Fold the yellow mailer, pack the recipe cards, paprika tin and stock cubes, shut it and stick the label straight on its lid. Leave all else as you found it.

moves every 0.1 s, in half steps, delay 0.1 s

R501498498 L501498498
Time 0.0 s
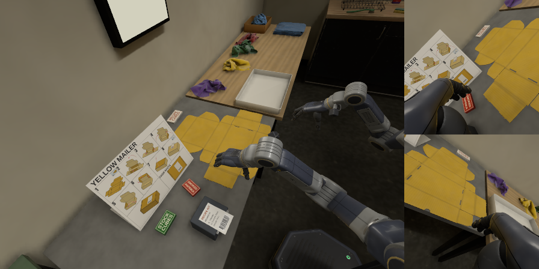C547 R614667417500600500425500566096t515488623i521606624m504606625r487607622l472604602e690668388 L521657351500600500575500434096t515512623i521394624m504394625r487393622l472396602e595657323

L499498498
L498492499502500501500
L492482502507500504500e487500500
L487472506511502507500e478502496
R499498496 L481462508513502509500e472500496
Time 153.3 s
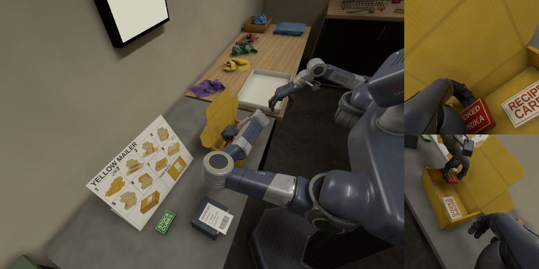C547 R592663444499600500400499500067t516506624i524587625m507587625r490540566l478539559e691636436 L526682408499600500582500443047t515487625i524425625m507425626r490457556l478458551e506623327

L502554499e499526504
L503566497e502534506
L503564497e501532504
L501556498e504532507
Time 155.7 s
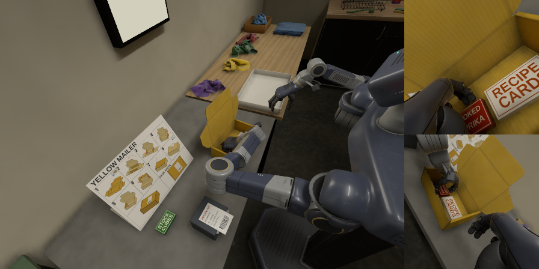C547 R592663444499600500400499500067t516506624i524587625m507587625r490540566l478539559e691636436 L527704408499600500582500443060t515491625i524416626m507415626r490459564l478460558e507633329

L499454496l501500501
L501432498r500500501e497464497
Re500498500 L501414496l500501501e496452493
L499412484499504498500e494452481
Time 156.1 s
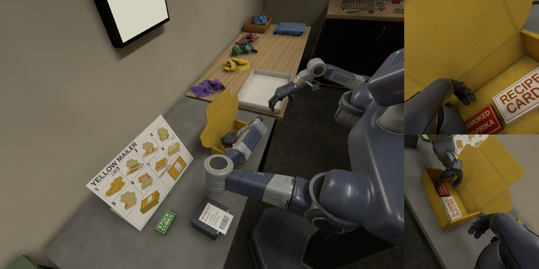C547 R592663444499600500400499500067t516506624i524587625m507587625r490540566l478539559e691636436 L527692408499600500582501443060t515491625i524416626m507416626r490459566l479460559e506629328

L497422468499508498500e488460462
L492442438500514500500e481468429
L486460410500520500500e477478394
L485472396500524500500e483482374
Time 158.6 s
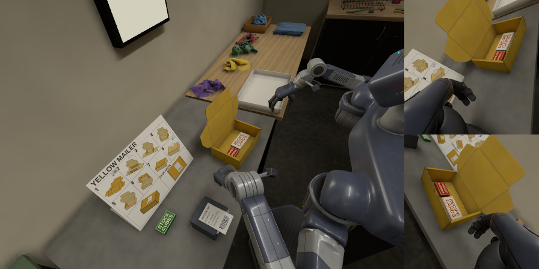C547 R592663444499600500400499500067t516506624i524587625m507587625r490540566l478539559e690636436 L516663336500600500534500406060t515491625i524416626m507416626r490459566l478461560e537627235

L506498498500500500500 B480474502
R511500503500500500500 B473464503
B469460504
B470462504
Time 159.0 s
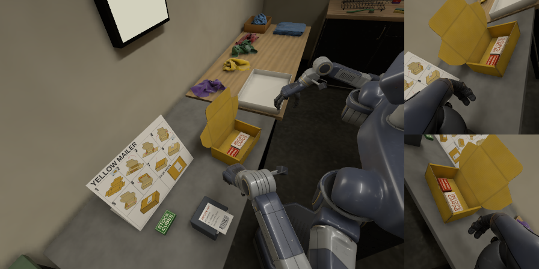C547 R602663447500600500400500500067t516506624i524587625m507587625r490540566l478539559e702636440 L528663338500600500534500406060t515491625i524416626m507416626r490459566l478461560e549627238

L496502499 B476470503
R493498496 B486482501
hold
hold
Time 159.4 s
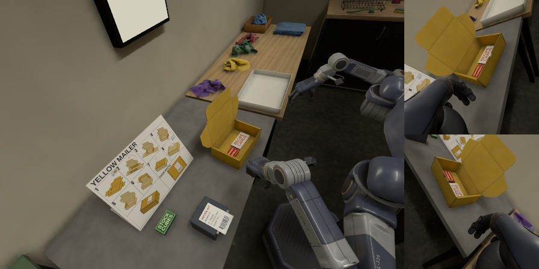C547 R619663453499600500400499499067t516506624i524587625m507587625r490540566l478539559e717636446 L546662343499600500535500406060t515491625i524416626m507416626r490459566l478461560e566627243

hold
hold
hold
hold
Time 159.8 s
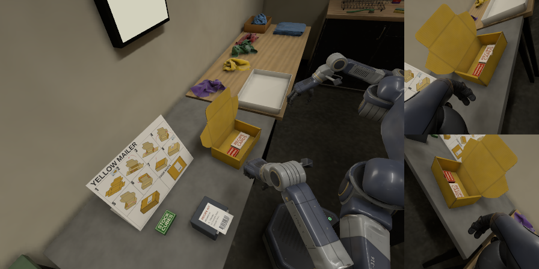C547 R617663452500600500400500499067t516506624i524587625m507587625r490540566l478539559e716636446 L543663342500600500535500406060t515491625i524416626m507416626r490459566l478461560e565627243

hold
hold
L457512488500490500500t500503500i500497500m500497500
L416522477500480500500t500507500i500493500m500493500
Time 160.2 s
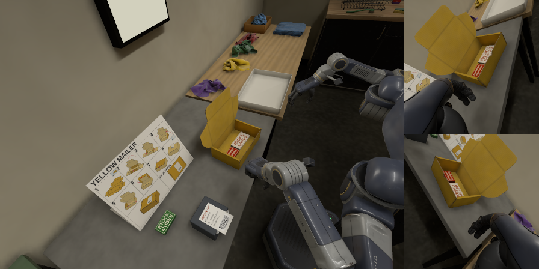C547 R618663452500600500400500499067t516506624i524587625m507587625r490540566l478539559e717636446 L544663343500600500535500406060t515491625i524416626m507416626r490459566l478461560e566627243

L401526476500476500500e493512504
L401524476500476500500e488508508
L400524474501476502500e486508510
L400524474501478502500e481508514
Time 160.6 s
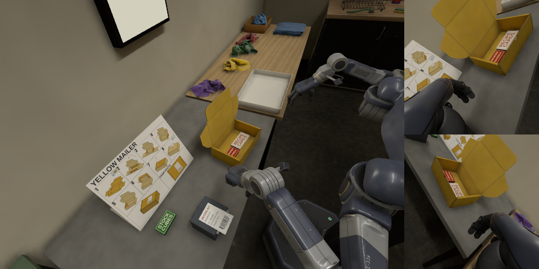C547 R618663452500600500400500499067t516506624i524587625m507587625r490540566l478539559e717636446 L524668338501600500550499413073t515497625i524409626m507409626r490459566l478461560e564630244

L401526476501478502500e476510518
L401526476501476502500e473508521
L399524476501476502500
L401526476501476502500
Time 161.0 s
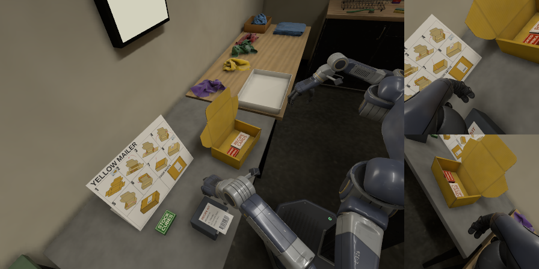C547 R618663452500600500400500499067t516506624i524587625m507587625r490540566l478539559e717636446 L502674333501600500564500423074t515498625i524409626m507409626r490459566l478461560e559632247

L401526476501476502500
L401524476501476502500e464506534
L401524476498476501500e462502539
L399524476499476502500e459502544
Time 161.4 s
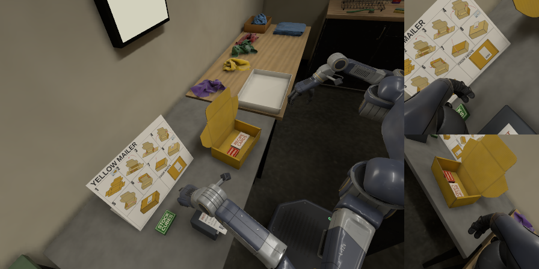C547 R618663452500600500400500499067t516506624i524587625m507587625r490540566l478539559e717636446 L479680328501600500577500436074t515498625i524409626m507409626r490459566l478461560e552635254

L401526477501476502500
L406524478501478502500
L423530481501482502500
L444536488501486502500
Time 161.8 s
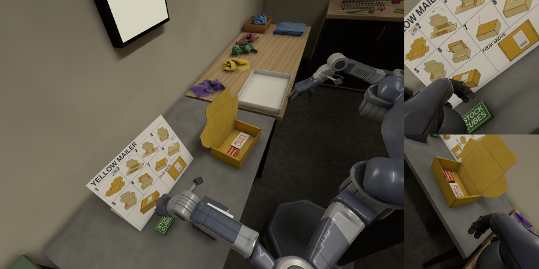C547 R618663452500600500400500499067t516506624i524587625m507587625r490540566l478539559e717636446 L457686322501600500587499450074t515498625i524409626m507409626r490459566l478461560e543636264

L471524494
L493506498499498502500
L502498499
hold
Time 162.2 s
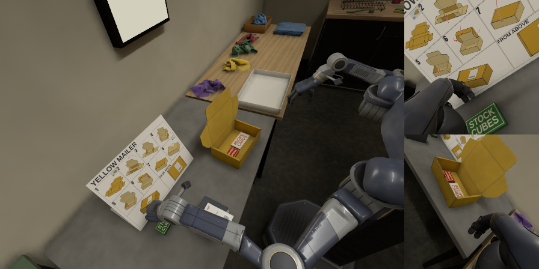C547 R618663452500600500400500499067t516506624i524587625m507587625r490540566l478539559e717636446 L450692321501600500590499456074t515498625i524409626m507409626r490459566l478461560e540639270

hold
hold
L501498502
L501498504
hold
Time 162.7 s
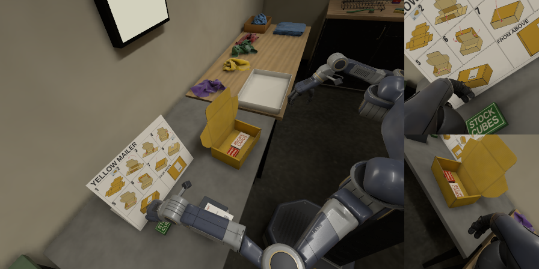C547 R618663452500600500400500499067t516506624i524587625m507587625r490540566l478539559e717636446 L450691321500600500590500456074t515498625i524409626m507409626r490459566l478461560e540639270

hold
hold
L502520501
L502544501e502518506
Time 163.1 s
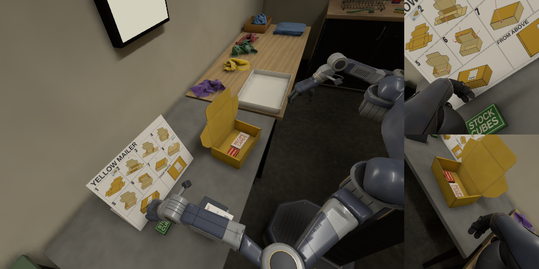C547 R618663452500600500400500499067t516506624i524587625m507587625r490540566l478539559e717636446 L450693321500600500590500456074t515498625i524409626m507409626r490459566l478461560e540640270

L502548501500502500500e500522508
L502538499e502518506
L502534499
L502528499
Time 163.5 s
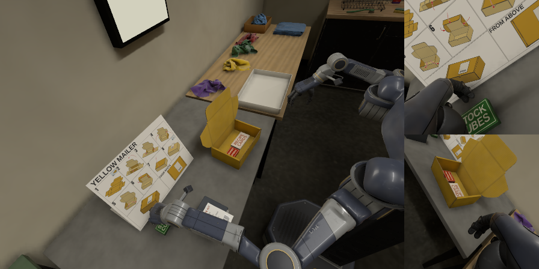C547 R618663452500600500400500499067t516506624i524587625m507587625r490540566l478539559e717636446 L450702322500600500589500455074t515498625i524409626m507409626r490459566l478461560e540643271

L502516501
L502504499
hold
hold
hold
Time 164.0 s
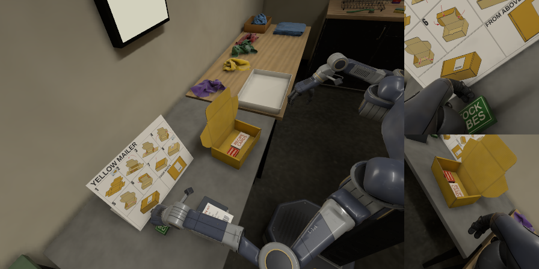C547 R618663452500600500400500499067t516506624i524587625m507587625r490540566l478539559e717636446 L450705322500600500589500455074t515498625i524409626m507409626r490459566l478461560e540645272

hold
Lt500493500i500508500m500508500
Lt500490500i500511500m500512500
Lt500490500i500511500m500512500
Lt500490500i500510500
Lt500491500i500505500m500506500
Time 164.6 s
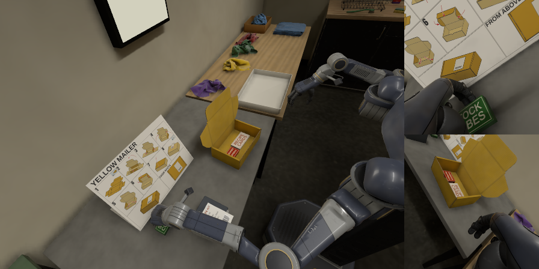C547 R618663452500600500400500499067t516506624i524587625m507587625r490540566l478539559e717636446 L450705322500600500589500455053t515488625i524420626m507421626r490459566l478461560e540645272

Lt500502500i500501500m500502500
Lt500488498i499507499m500508498r500500499l501499499
Lt502473494i498515497m499514495r500500497l501500497
Lt503461488i498519495m499519493
Lt503466490i499517496m499517494r500500497l501500497
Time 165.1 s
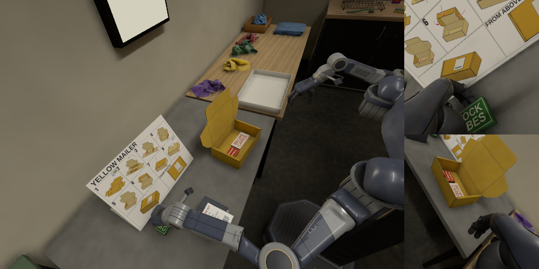C547 R618663452500600500400500499067t516506624i524587625m507587625r490540566l478539559e717636446 L450705322500600500589500455045t515484625i523425625m506425625r490459564l479461558e540645272

Li499519496m500518495r500500497l501500497
Lt502470492i499517496m500517495
Lt501474494i499514497m499515496r499500497l500500498
Lt501479496i499511498m499512497r499500497l500500498
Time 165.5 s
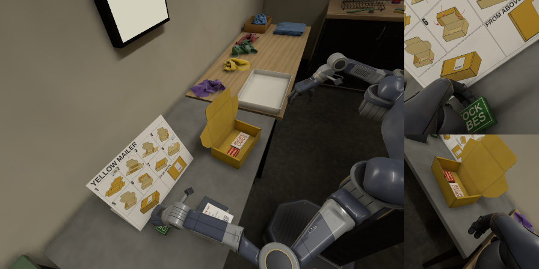C547 R618663452500600500400500499067t516506624i524587625m507587625r490540566l478539559e717636446 L450705322500600500589500455044t516484624i524425625m507425625r491460561l480461555e540645272

Lt501484497i499509499m499510498l500500498
Lt501487498i499508499m500508498r500499497l500499498
Lt500488498i499507499m500507498
Ll500499499
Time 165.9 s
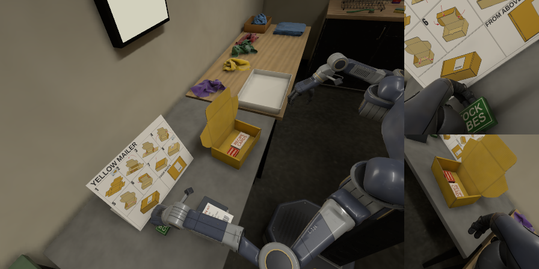C547 R618663452500600500400500499067t516506624i524587625m507587625r490540566l478539559e717636446 L450705322500600500589500455045t515485624i524425625m506425626r490460558l479461552e540645272

L502494499t501482498i499508499m499509498r500499499l500499499
L502488499t501479496i499510498m499510497r500498499
L502472499t502477496i499511498m499511497l500499499
L502450501m500511497
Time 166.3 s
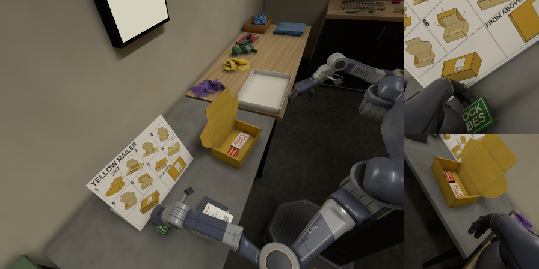C547 R618663452500600500400500499067t516506624i524587625m507587625r490540566l478539559e717636446 L450704322500600500589500455045t515485624i524425625m506425626r490458556l478459551e540645272

L517438514t501479496
L538442537e505466482
L559454557500502500500e505466482
L574468572500504500500e503476489
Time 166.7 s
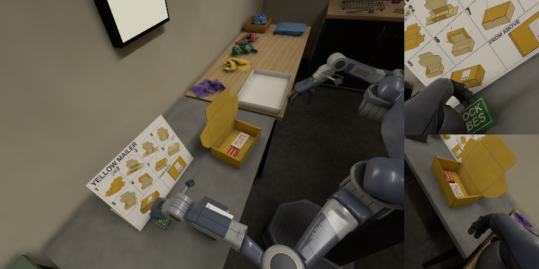C547 R618663452500600500400500499067t516506624i524587625m507587625r490540566l478539559e717636446 L455692327500600500589500455045t515485624i524425625m507425625r490457556l478458551e541637268

L582476578t501480496i499510498m499510497e502480493
L583476582501504498500e495478504
L584476583e489482514
L584478583500504500500e485482521
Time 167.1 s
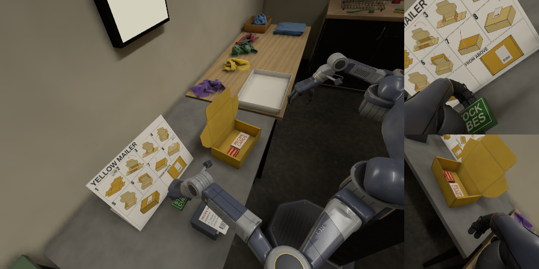C547 R618663452500600500400500499067t516506624i524587625m507587625r490540566l478539559e717636446 L472686344500600500588500452045t515485624i524426625m506425625r490457556l478458551e541633268

L583478582500504500500t502479496e483480526
L583476582e478482538
L583476582500504500500e476484545
L583476582500504500500e474482554
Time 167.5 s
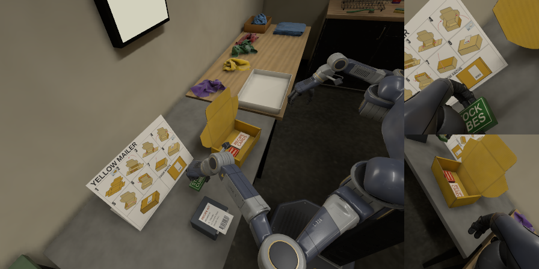C547 R618663452500600500400500499067t516506624i524587625m507587625r490540566l478539559e717636446 L488682360500600500587500451045t515485624i524426625m506425625r490457556l478458551e538630272

L581480582499504498500e473486562
L578482585e473488577
L575490588500504500500e475494585
L572494593e480492592
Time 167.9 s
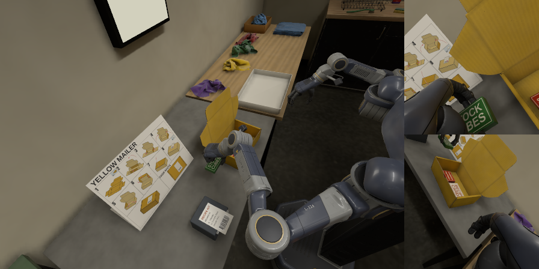C547 R618663453500600500400500499067t516506624i524587625m507587625r490540566l478539559e717636446 L508678382500600500586500448045t515485624i524426625m506425625r490457556l478458551e531626291

L568498594500504500500e486496605
L569498596e493500609
L569498596502504499500e502500610
L568498594e509500606
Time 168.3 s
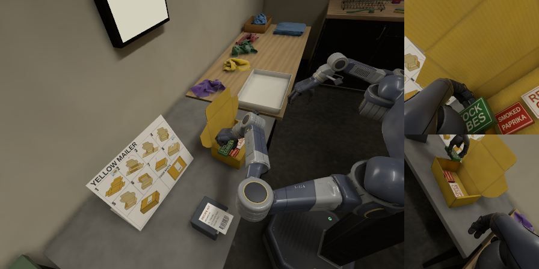C547 R618663453500600500400500499067t516506624i524587625m507587625r490540566l478539559e717636446 L521677400500600500584500446045t515485624i524425625m506425625r490457556l478458551e529625308

L566500593500504500500e520500607
L566500593e528496606
L557508579
L543520558502502501500
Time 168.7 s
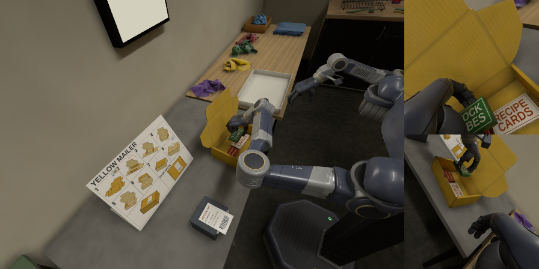C547 R618663453500600500400500499067t516506624i524587625m507587625r490540566l478539559e717636446 L536678422500600499583499444045t515485624i524425625m506425625r490457556l478458551e533625331

L524526532
L509512510
hold
hold
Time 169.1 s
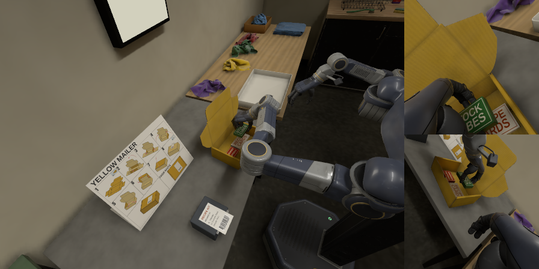C547 R618663453500600500400500499067t516506624i524587625m507587625r490540566l478539559e717636446 L542682431500600500583500444045t515485624i524425625m506425625r490457556l478458551e536628341

hold
hold
hold
L500498494
Lt500479496
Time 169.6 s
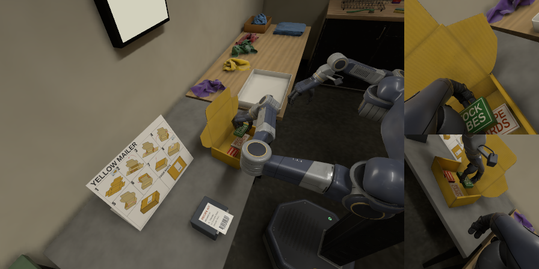C547 R618663453500600500400500499067t516506624i524587625m507587625r490540566l478539559e717636446 L542682430500600500582500443045t515485624i524425625m506425625r490457556l478458551e536628340

hold
hold
L501524498
L499550498e503524503
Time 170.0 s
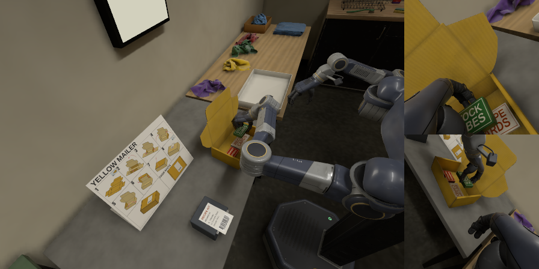C547 R618663453500600500400500499067t516506624i524587625m507587625r490540566l478539559e717636446 L542682430500600500582500443045t514485624i524426625m506425625r490457556l478458550e536628340

L499558498e503526503
L499554496500500500500e502524501
L501546496e502524501
L501530498
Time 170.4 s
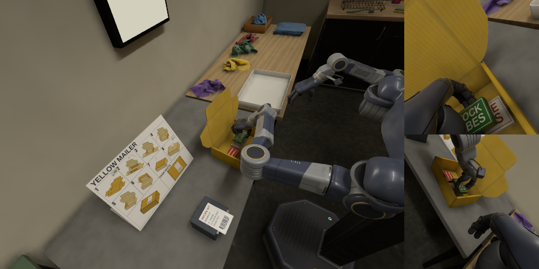C547 R618663453500600500400500499067t516506624i524587625m507587625r490540566l478539559e717636446 L542695430500600500582500443045t514485624i524426625m506425625r490457556l478458550e537633340

L501524498t502480496
L501518498
L501510498
Lt502478496
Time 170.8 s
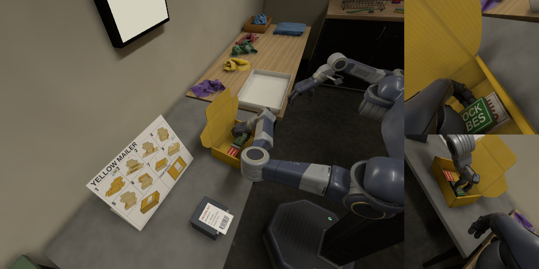C547 R618663453500600500400500499067t516506624i524587625m507587625r490540566l478539559e717636446 L542700430500600500582500443045t515485624i524426625m506425625r490457556l478458551e537636341

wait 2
L499498496t502479497m500511497
L498498492 B500498500
L497498489 B501495500
L495498485 B502493500
